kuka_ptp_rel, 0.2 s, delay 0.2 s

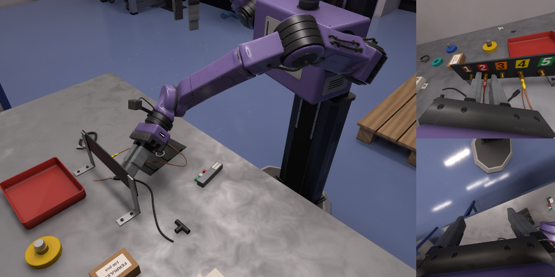R joints 154 42 61 107 97 118 -165, 393 -161 282, 0 0 -100, 0 100 0, 94. L joints 119 7 36 80 -101 -70 -71, 722 166 80, 79 40 -46, 22 -89 -40, 20. Torso joints 666. Base. Camera 826 745 623, -38 -68 -63, -87 49 -1

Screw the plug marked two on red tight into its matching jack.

L: PTP_REL {A1 0.27, A2 3.23, A3 0.89, A4 2.16, A5 -4.48, A6 3.81, A7 5.85}
